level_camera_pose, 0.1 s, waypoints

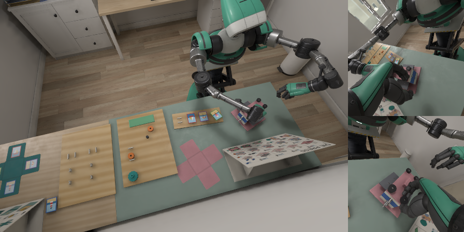R 417 898 425, 0 100 0, 72 0 69, 23, tips 15 29 124, 23 67 125, 7 66 125, -10 40 66, -21 39 59. L 601 824 513, 0 100 1, 97 0 -26, 34, tips 15 -22 124, 23 -71 126, 7 -71 125, -10 -40 66, -22 -39 59. Base. Camera 1021, -3 90 43, 100 4 0
R604725356500600500572500569023t500500500i500500500m500500500r500500500l500500500 L650706378500600501597500474034t500500500i500500500m500500500r500500500l500500500 B500500500

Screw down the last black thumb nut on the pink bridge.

R604724357500600500560501580020t500501500i500497500m500498500 L650706378500600500597500474034m499498499r500500499 B500501500
